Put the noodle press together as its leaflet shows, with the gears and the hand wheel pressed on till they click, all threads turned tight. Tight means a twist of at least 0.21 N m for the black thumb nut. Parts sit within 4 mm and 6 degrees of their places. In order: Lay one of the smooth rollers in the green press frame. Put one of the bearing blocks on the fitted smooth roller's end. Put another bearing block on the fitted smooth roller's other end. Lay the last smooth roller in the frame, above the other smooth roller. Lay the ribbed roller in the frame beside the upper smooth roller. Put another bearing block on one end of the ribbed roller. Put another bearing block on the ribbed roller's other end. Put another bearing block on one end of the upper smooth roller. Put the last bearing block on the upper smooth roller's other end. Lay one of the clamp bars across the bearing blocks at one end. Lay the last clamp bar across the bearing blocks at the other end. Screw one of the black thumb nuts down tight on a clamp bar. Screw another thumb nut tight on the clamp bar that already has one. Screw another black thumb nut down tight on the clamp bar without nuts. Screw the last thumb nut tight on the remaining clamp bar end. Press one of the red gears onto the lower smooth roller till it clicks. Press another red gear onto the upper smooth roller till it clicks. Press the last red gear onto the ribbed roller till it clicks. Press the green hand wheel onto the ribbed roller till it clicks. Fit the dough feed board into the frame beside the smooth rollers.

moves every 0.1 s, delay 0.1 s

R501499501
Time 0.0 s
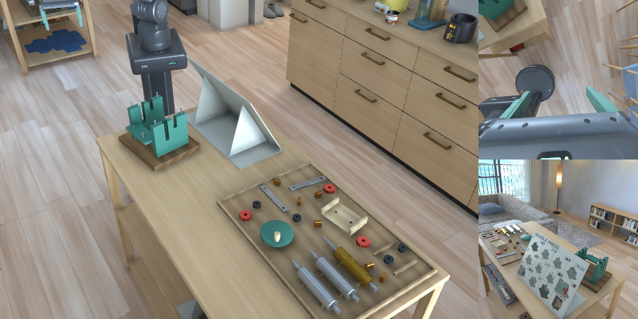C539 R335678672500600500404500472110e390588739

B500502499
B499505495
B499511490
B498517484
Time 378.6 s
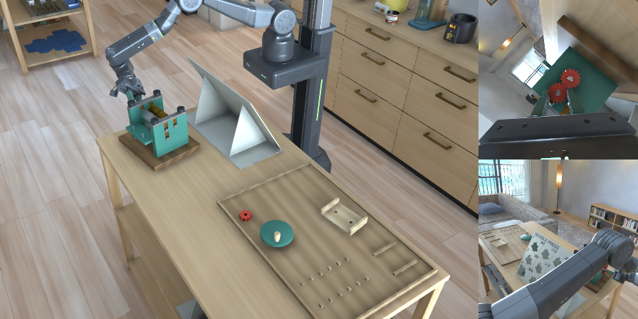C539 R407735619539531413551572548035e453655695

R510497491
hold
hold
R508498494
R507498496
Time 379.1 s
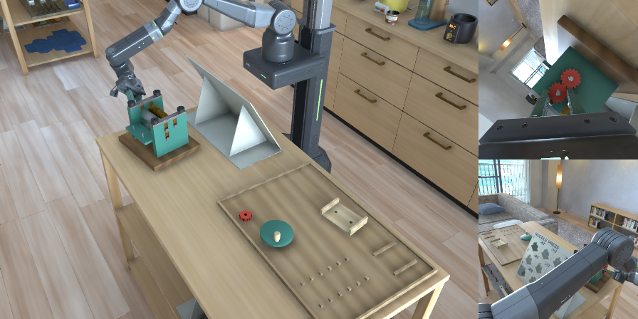C539 R407735619539531413551572548035e453655695

R505498498
R504498500
R502498501
R501498502
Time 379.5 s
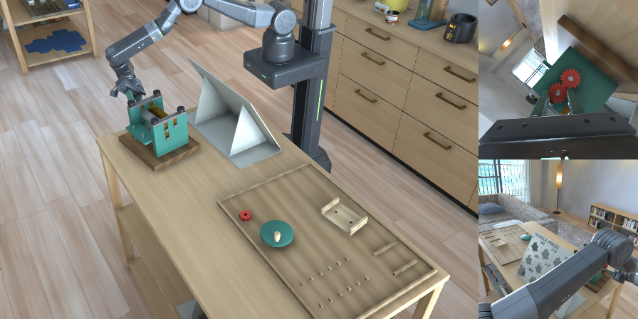C539 R407735619539530413551571548035e453655695

hold
hold
hold
R496498508
R491498513
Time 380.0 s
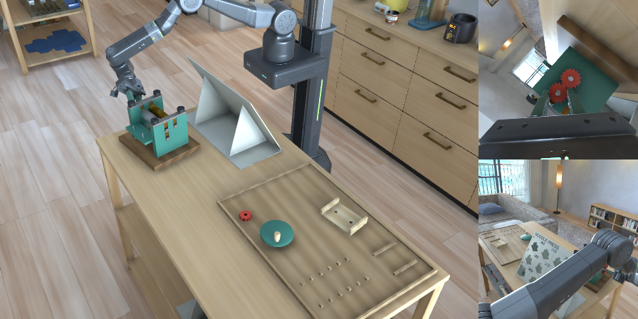C539 R407735619539530413552571547035e452656695

R491498513
R493498509
R496499505
hold
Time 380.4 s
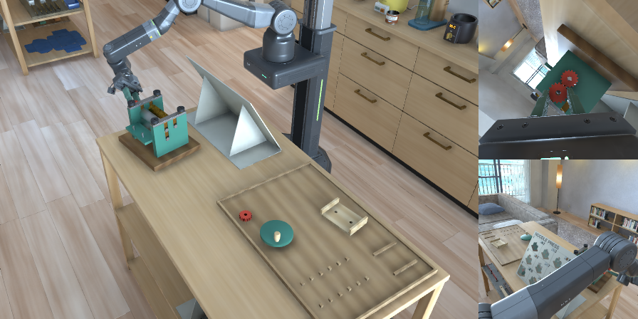C539 R403735624539530413552571548035e451657698

hold
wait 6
R503499499499500500500
R504500497
R505500496499499500500
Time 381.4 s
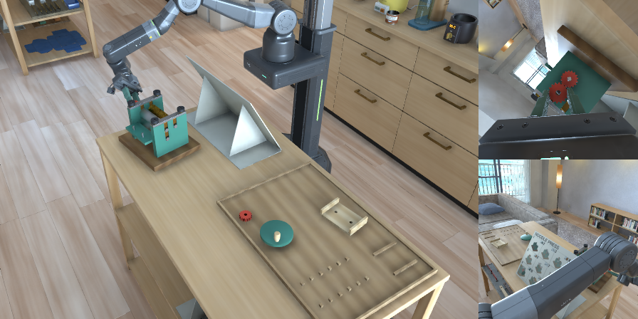C539 R403735624539530413552571547035e450657698

R505499496
R505499496
R505499496
R505499495
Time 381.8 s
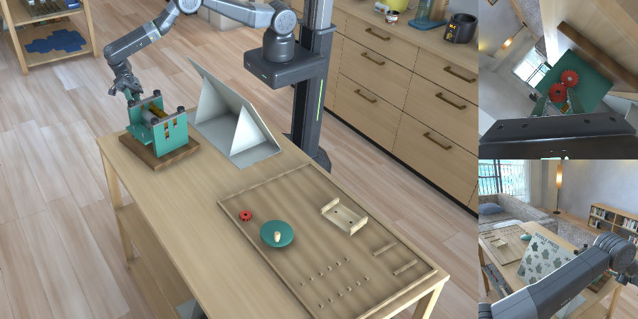C539 R404735622539529413552571547035e451657697

R505498495
R505499496
R505499496
R506499495
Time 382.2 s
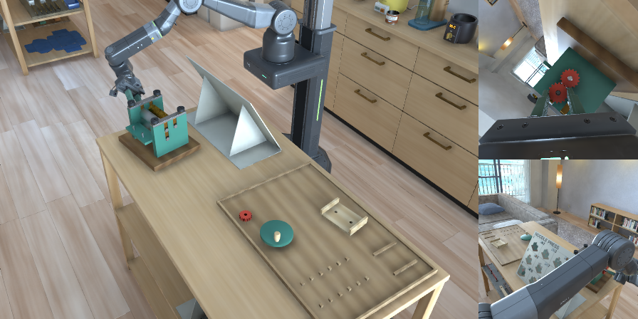C539 R406735620539529413552571547035e452657696

R506499496
R507498495
R507498495
hold
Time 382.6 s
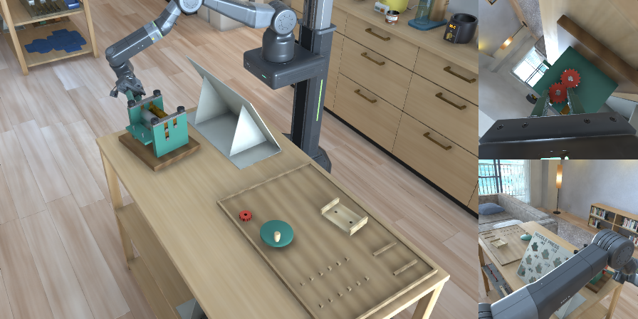C539 R407735619539529413551572547035e452656695

hold
R507498494
R508498493
hold
R508498494
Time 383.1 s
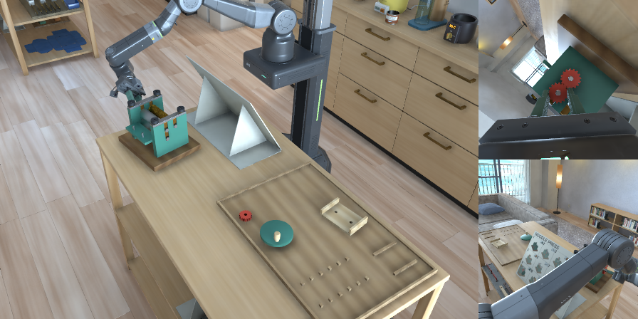C539 R407735619540529413551572547035e452656695

hold
hold
R509498493
R510498492
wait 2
R507498496
R505498498
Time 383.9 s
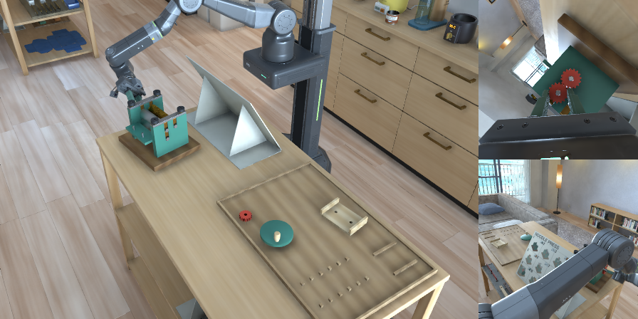C539 R407735619540529413551572547035e452656695

R502498501
R501498503
R501498503
R501498502
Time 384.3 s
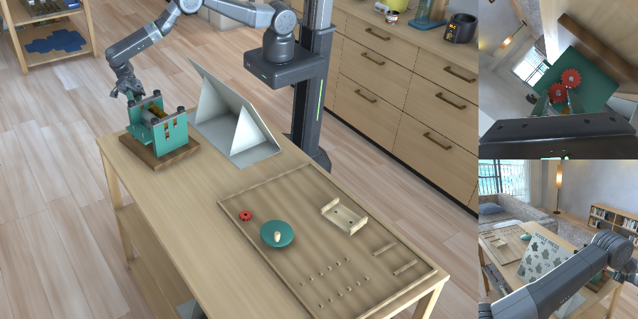C539 R407735619540529413551572547035e452656695

hold
hold
R502499501501501499510
R502499499501501499508
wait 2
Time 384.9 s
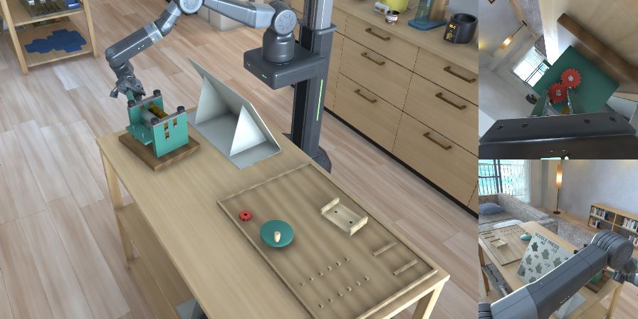C539 R407735619540529413551572547035e452657695

hold
hold
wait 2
R497497511
R491494522
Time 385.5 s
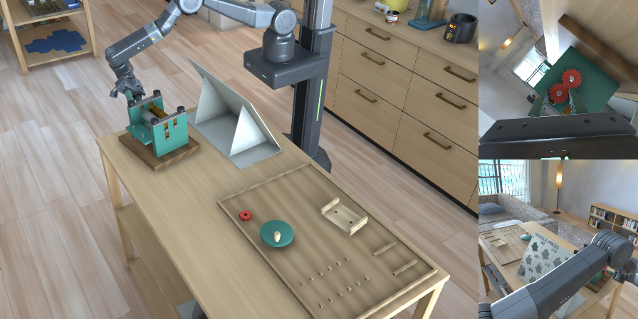C539 R407735618539529413552571547042e452657695

R484487532502500501500
R483482533505500502500
R488472524511500505500
R498463509516499508500
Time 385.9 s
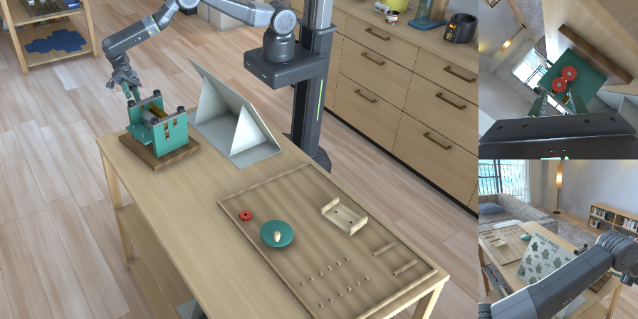C539 R401730630539532414551570549043e451653701

R513465488519495511500
R526474470520491513514
R534483458519489514500
R538488454517488514500
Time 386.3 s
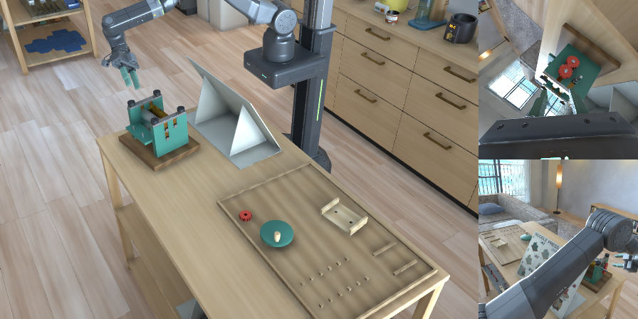C539 R403718629537555425540563567043e462637696

R539491454514487514500
R540493454513486514500
R541496455511485515500
R542497455509484516500
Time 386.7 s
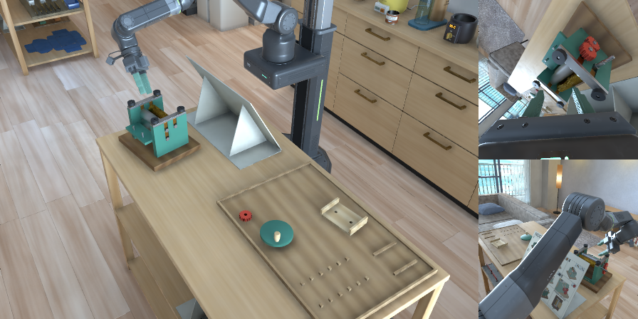C539 R421713607534580451509549587057e477631680

R544500458507483516500
R545503459504481516500
R547507462501479515500
R549512465498479513500
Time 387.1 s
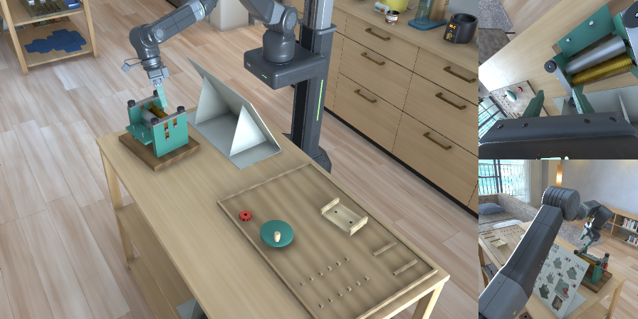C539 R440713588524592468475537589057e492629667

R547518469497480511500
R541522474496481510500
R529524482496486507500
R517522490497492504500
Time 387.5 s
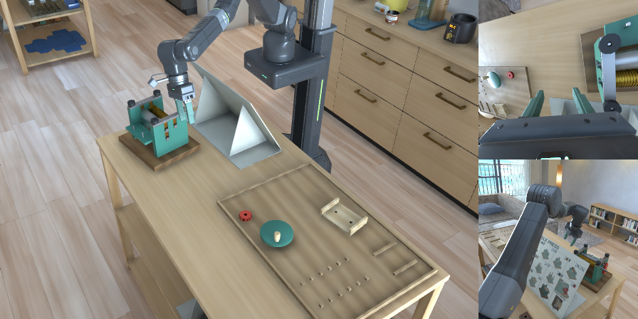C539 R460721573516594471443533575057e504630658

R508517496
R504511499499499500500
R502505501
R501501502500500500500
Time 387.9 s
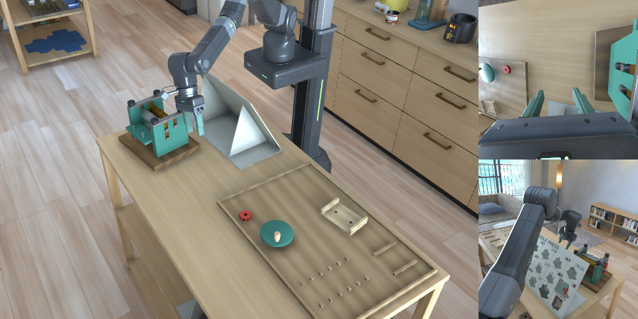C539 R465729570515594470436533570057e506632655

hold
R500499501
B500501500
B500509501
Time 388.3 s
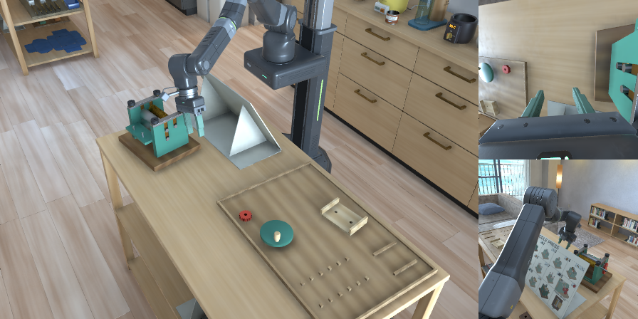C539 R465730570515594470436533570057e506632655

B500523502
B499539504
B499549505
B499553505
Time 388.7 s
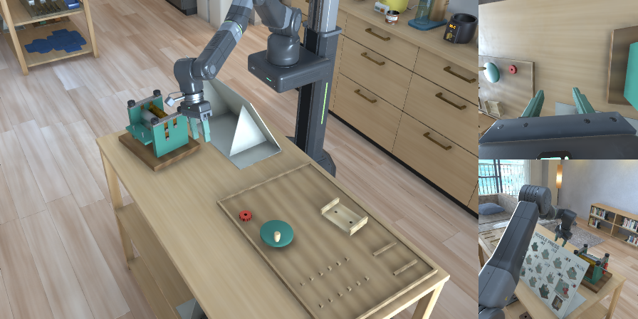C539 R473730560516594470436533569057e512632647

B499550505
B500541504
B500527503
B500512501
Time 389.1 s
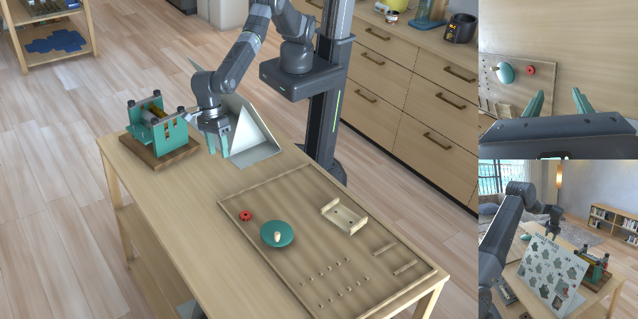C539 R487730541516594470435532569057e525632629

hold
hold
hold
hold
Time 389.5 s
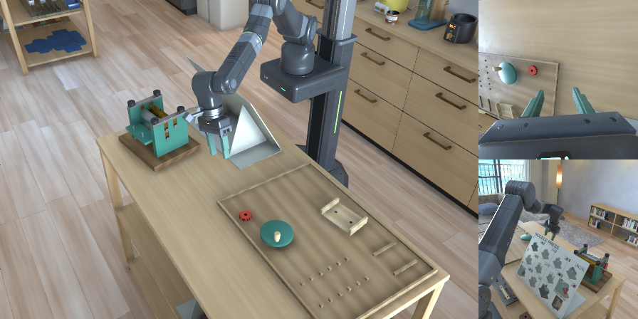C539 R487729541516594470435533568057e526632626

hold
hold
hold
R507504493500497504500
R516511484499493509500
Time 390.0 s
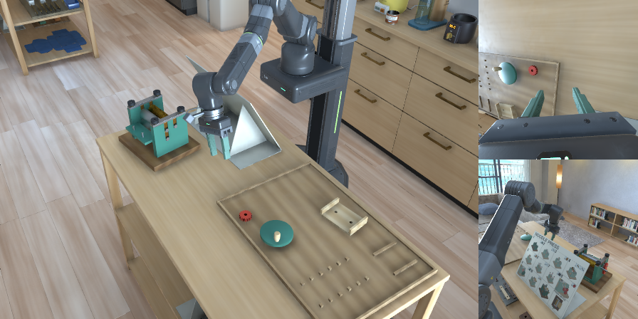C539 R487730540516594470435533568057e526632626

R526519473498489515500
R532523466497487519500
R535526461496485521500
R534524462495485520500
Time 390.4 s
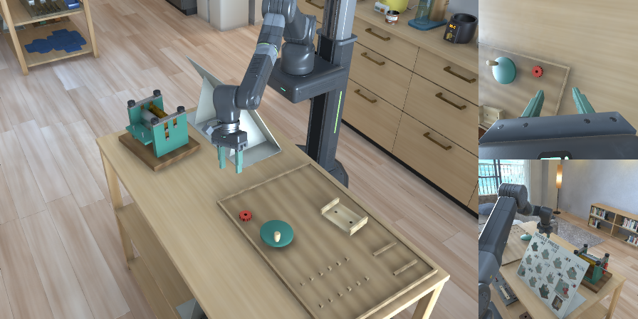C539 R497738529501595470420519557057e536637619

R527520469495488516500
R519516477496492511500
R509512486497496506500
R504509493498498503500
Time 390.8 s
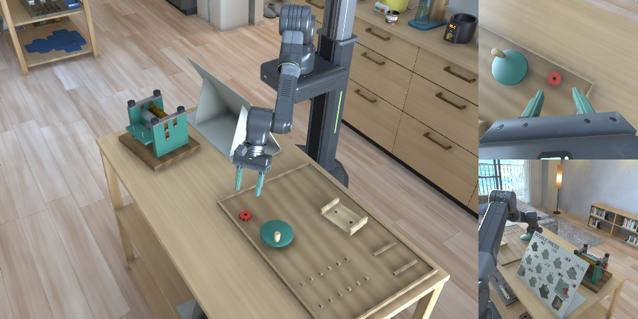C539 R509747515485592463409502541057e547646611

R500504498
R500500500
hold
hold
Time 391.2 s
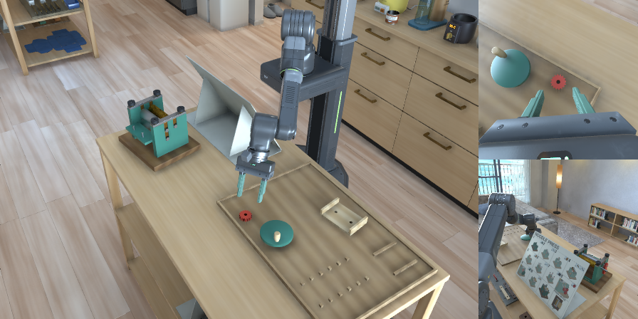C539 R510750513483591461408500539057e548649610

hold
hold
hold
R499498502
R499498503
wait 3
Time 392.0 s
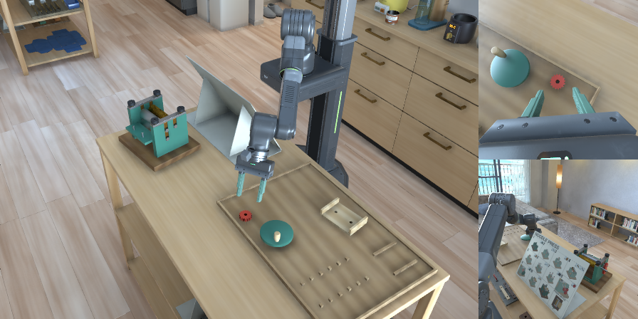C539 R510750513483591461408500539057e548649610

R498509496
R497519491
R496525489
R496522490
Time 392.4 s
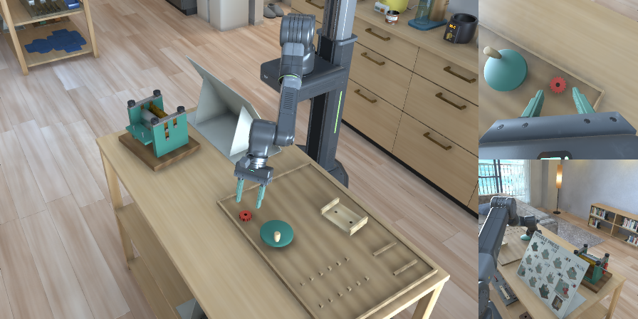C539 R509754511483591461408500539057e547654608

R496517494
R498510496
R499504499
hold
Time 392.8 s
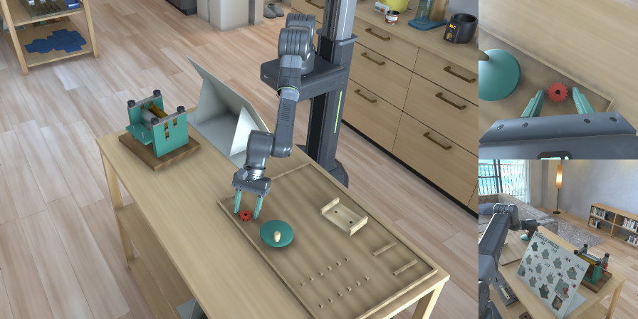C539 R507762507483591461408500539057e546663605

hold
R501498501500500500465
hold
hold
R500499501
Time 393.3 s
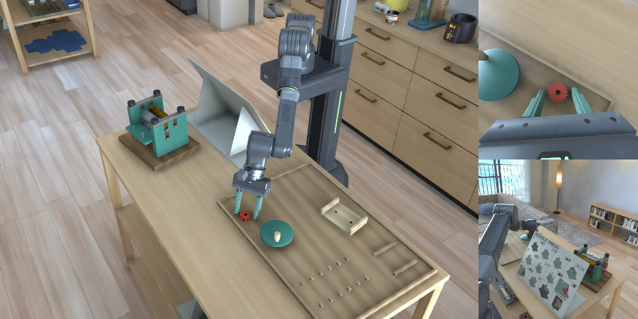C539 R507762507483591461408500539042e546663605

hold
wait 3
R496489506500500499500
R490479513501501498500
R480471524502504497500
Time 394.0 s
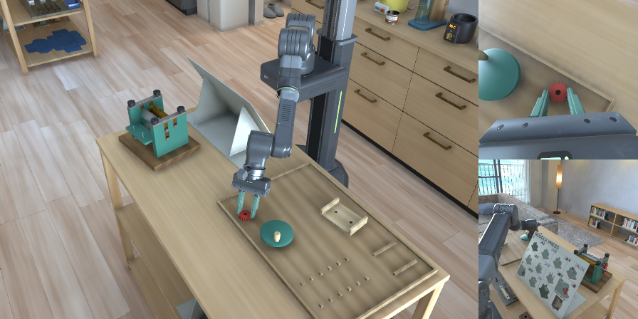C539 R507761508484591461408500539034e546662605

R472470534503506496500
R466467540504506496500
R464466542504507495500
R464466543504507494500
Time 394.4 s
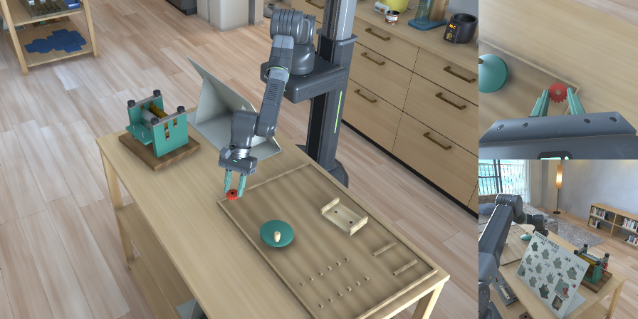C539 R495749521486593466411503546034e539647613

R463467544504507494500
R463468544504508494500
R463469545503508493500
R463470546502508492500
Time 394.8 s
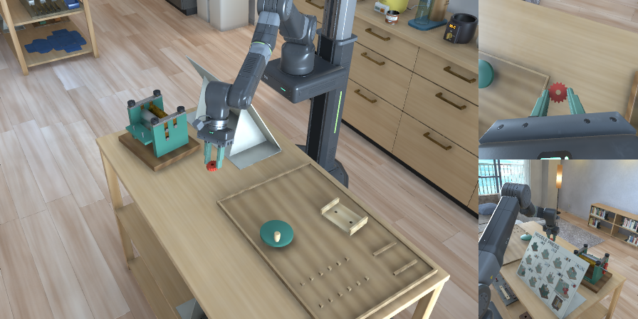C539 R479734539491596472417508556034e529634624

R462471547502508492500
R462474548501509491500
R463476548500509490500
R463478549499509489500
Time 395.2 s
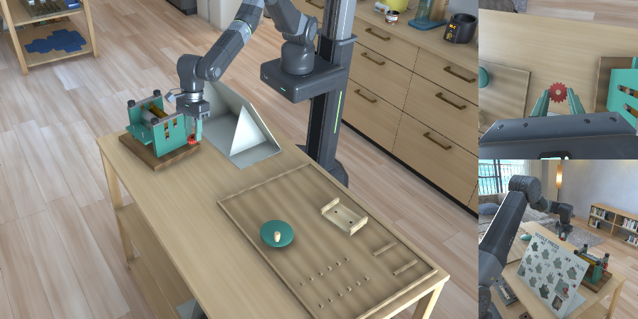C539 R462722559500597475427517566034e519625636

R463480549498510489500
R463483549497511488500
R463485550496511487500
R463489551495511486500
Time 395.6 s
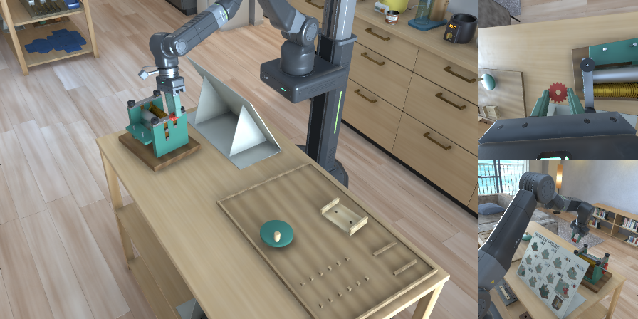C539 R446714580512595471442531575034e508622648

R464492551493512486500
R465496551491512485500
R465499551489513485500
R465504551488514485500
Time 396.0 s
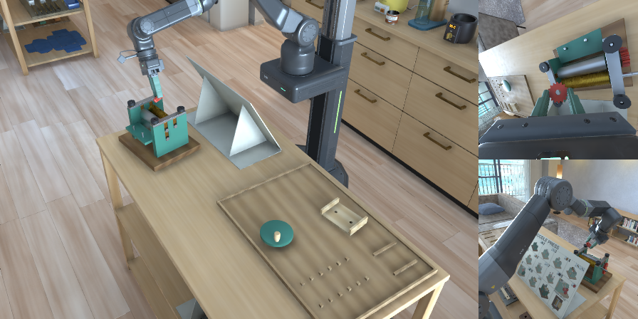C539 R430711602526587458464549580034e494624662

R467507550486514485500
R468511548484514485500
R469515547482515486500
R471519544480514486500
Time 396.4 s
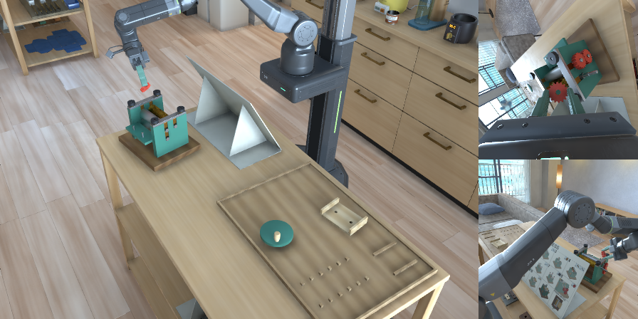C539 R414714623533569435494570572034e479633678

R474524539478513487500
R482533526476509488500
R492537512475505490500
R504532497481502493500
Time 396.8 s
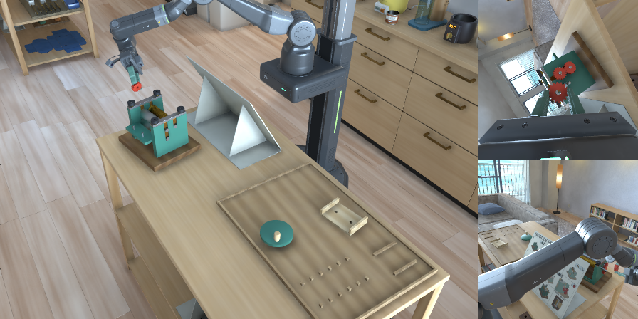C539 R403725640530537412521587544034e465651695

R512521488488501496500
R513509486494500499500
R510503490
R506499495500500500500
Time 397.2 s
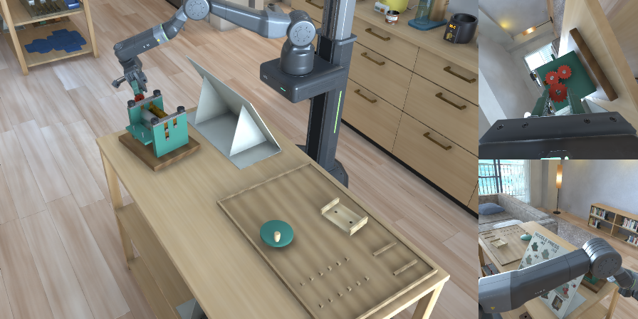C539 R406735637530516406529593525034e460664696

hold
hold
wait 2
R501499499
R502499498
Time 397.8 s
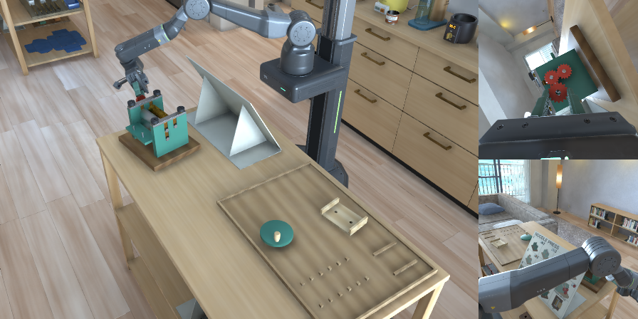C539 R407735635530516406529593525034e460663695

hold
R502499499
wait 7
R502499499
R502499497500499500500
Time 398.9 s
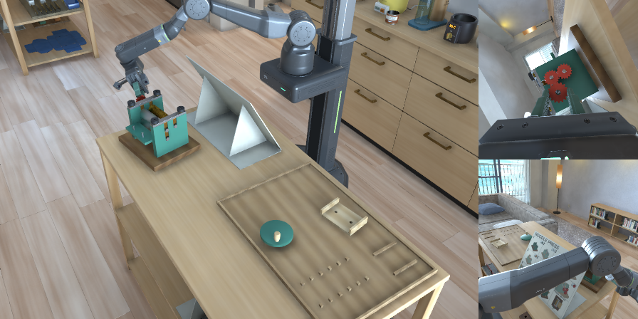C539 R407735635530516406529593525034e461663695

R503498495
R504498494500499500500
R504498494
R505499495
